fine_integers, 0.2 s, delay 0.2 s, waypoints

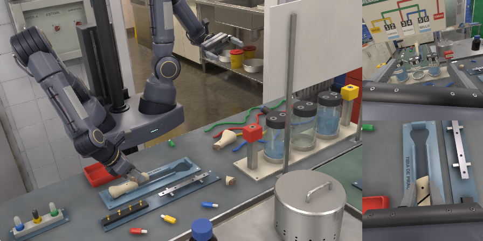R 421 -118 47, 0 58 -81, 100 0 0, 27. L 238 398 307, 100 -4 -8, -6 -96 -28, 110. Base. Camera 1340 -429 741, -78 41 -47, 51 86 -9
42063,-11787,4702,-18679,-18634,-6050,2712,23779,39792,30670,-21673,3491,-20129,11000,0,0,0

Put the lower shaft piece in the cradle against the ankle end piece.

42039,-11993,4242,-18695,-18624,-6054,0,23783,39835,30654,-21660,3491,-20140,11000,32,58,3
